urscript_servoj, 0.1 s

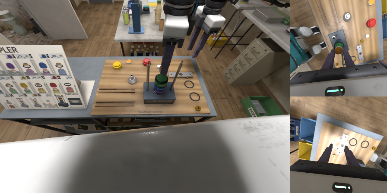R joints 107 39 -108 69 -75 88 -67, 568 -302 162, 0 0 -100, -100 -8 0, 50. L joints 118 -7 -100 74 -59 86 -28, 403 -106 227, -1 0 -100, 97 -26 -1, 33. Torso joints 373. Base. Head -6 60. Camera 136 -7 485, 49 -5 -87, -10 -99 0
servoj([1.8622, 0.6827, -1.8808, 1.1985, -1.3166, 1.5432, -1.1759]) # right
rq_move(155) # right
servoj([2.0551, -0.1275, -1.7440, 1.2829, -1.0373, 1.5020, -0.4816]) # left
rq_move(188) # left
set_torso([0.373])
set_base([0.000, 0.000, 0.0000])
set_head([-0.1012, 1.0508])

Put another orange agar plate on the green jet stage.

servoj([1.8618, 0.6820, -1.8808, 1.1970, -1.3164, 1.5433, -1.1766]) # right
servoj([2.0369, -0.1285, -1.7566, 1.2906, -1.0511, 1.4834, -0.4786]) # left
rq_move(198) # left
set_base([0.000, 0.000, 0.0004])
